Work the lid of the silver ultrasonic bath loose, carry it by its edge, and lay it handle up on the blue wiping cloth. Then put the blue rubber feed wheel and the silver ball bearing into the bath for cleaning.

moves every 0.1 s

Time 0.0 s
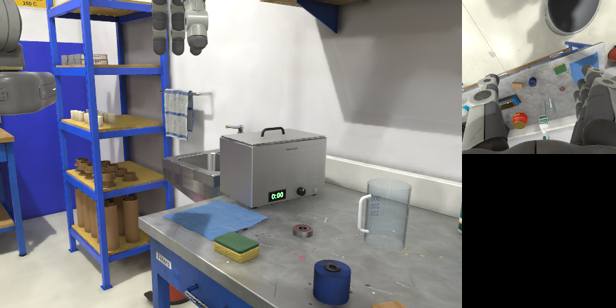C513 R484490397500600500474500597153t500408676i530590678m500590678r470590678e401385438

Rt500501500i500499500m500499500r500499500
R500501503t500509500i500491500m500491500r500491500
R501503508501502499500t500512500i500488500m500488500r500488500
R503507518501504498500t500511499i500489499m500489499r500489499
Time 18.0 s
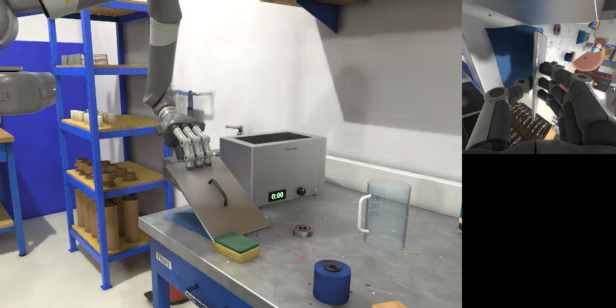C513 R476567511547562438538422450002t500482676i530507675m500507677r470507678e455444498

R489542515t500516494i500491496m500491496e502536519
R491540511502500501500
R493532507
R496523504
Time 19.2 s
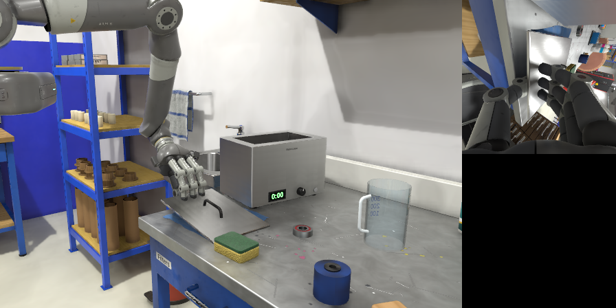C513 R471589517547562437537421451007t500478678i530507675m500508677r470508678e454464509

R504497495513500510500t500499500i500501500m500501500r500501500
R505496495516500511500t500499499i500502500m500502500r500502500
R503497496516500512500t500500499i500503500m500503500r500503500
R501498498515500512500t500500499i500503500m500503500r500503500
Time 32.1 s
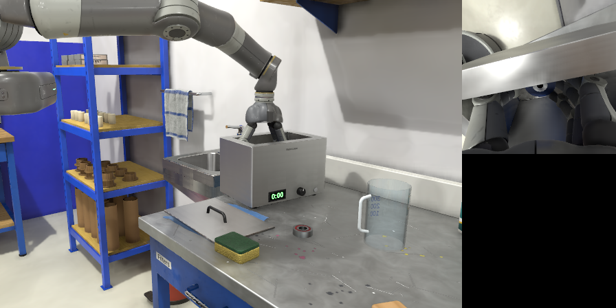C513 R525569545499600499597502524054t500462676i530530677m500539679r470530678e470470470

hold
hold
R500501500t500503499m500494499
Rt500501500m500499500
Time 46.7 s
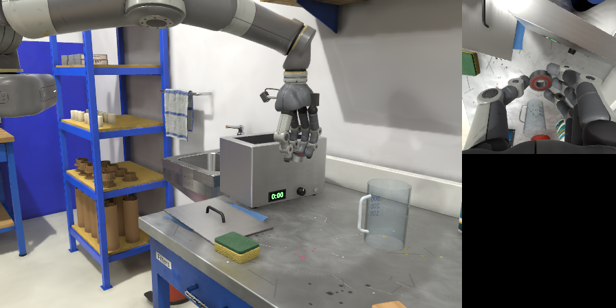C513 R543551499503600503566496575042t500470676i530523677m500535679r470523677e467469430

R520474541500501499500t500506498i500501500r500502501
R516475544500501499500m500486496
R511476546500502499500i500501500
R503480545t500507498
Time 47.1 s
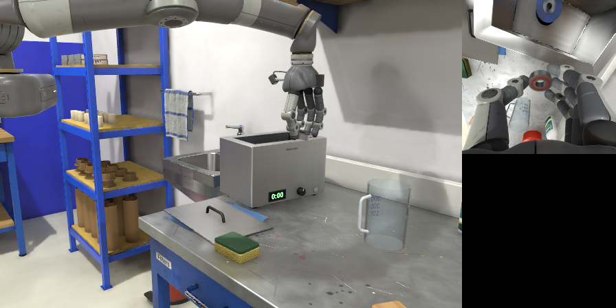C513 R549541519503600503567496574043t500469676i530523677m500534679r470524677e470466452

R495485544t500509498i500499500m500486497r500499500
R487491544500501499500t500511497r500498499
R482495542m500485496
R482502535t500511497i500498500
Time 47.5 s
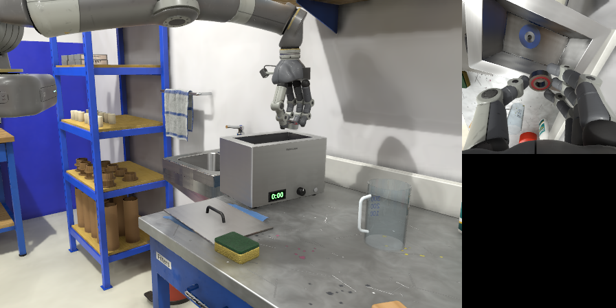C513 R543538538504600502568496573042t500469676i530522677m500535679r470522676e470464467

R486507525501500499500m500484496
R492510514
R496510506
R499506502t500510498i500501500m500485497
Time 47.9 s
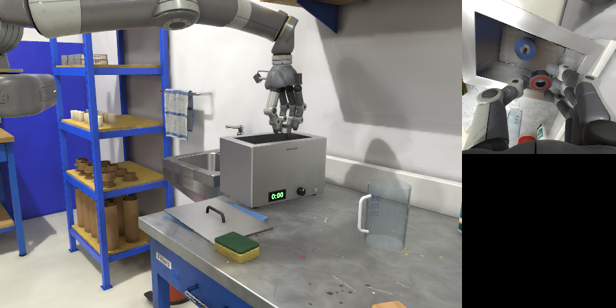C513 R540542544504600503568495573042t500469676i530521677m500535679r470522676e469465470

R500502500t500509498m500486497
hold
Rt500508498m500486497r500500501
R500500500r500501501
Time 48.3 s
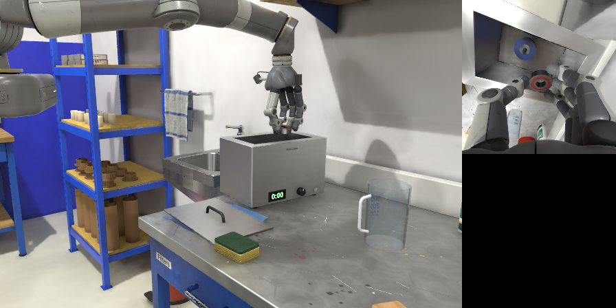C513 R540542544504600503568495573042t500469676i530522677m500535679r470522677e469466470

R500504500i500501500
R500510500501499499500t500507498m500487497
R501520500501498498500
R501528499501498498500
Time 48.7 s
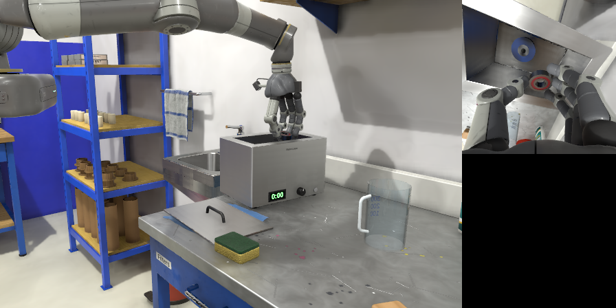C513 R540547544506600504567493574043t500469676i530523677m500535679r470523677e470468468

R500531499501499498500m500485496
R499531499502500498500
R499531500
R500531500501500499500
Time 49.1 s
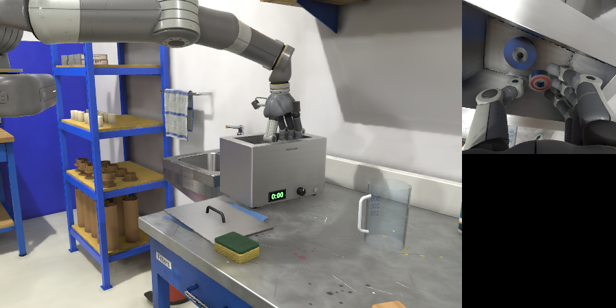C513 R540563544508600506566490575042t500469676i530523677m500534679r470523677e470475466

R500529500t500509498
R500526499i500499500
R500519500
R500512500
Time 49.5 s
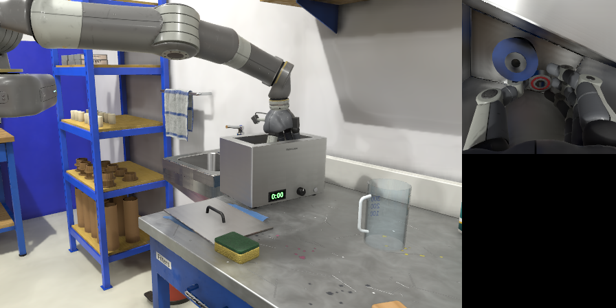C513 R540574544508599506566490575042t500469676i530522677m500534679r470523677e470481468

R500508500
R499507499
R500504500
hold
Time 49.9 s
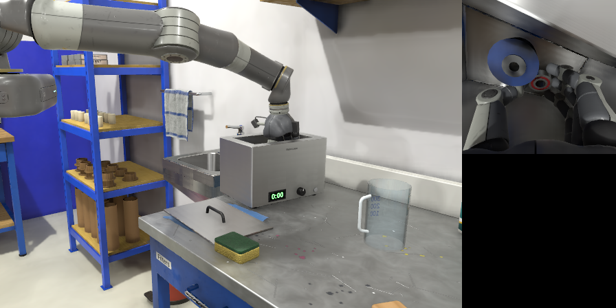C513 R540576544508599507566490575042t500469676i530522677m500534679r470523677e470483468

R500499500
hold
Rt500506499i500501500m500489498
Rt500502500i500501500m500496500
Rt500499500m500501500r500501500
Rt500498500i500502500m500502500r500503500
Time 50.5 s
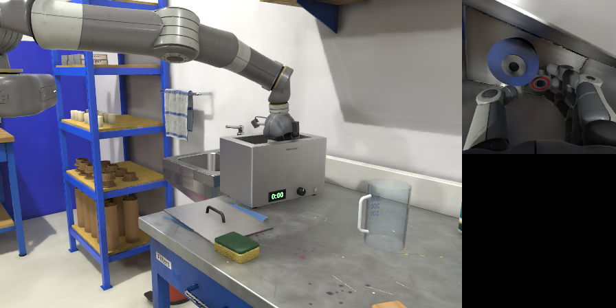C513 R540576544508599507566490575044t500468677i530523677m500535679r470523677e470483468

Rt500497499i500503500m500503499r500504500
Rt500496499i500505500m500504499r500505500
Rt500494500i500511501m500505500r500510501
Rt500495500i500510501m500501500r500509501
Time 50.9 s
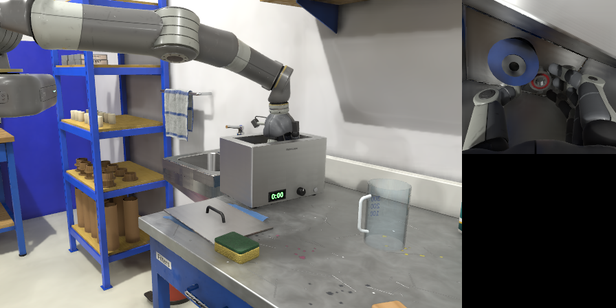C513 R540576544508599507566490575051t500465676i530526677m500539678r470527677e470483468

Rt500497500i500508501m500497500
Rr500504500
hold
R500495500
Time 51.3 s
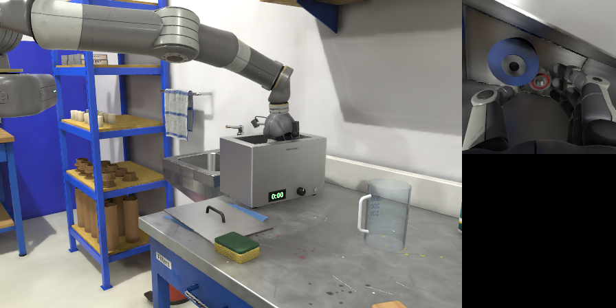C513 R540576544508599507566490575053t500461676i530536678m500537679r470536678e470483468

R500487500
R500476499
R499467499
R500460500
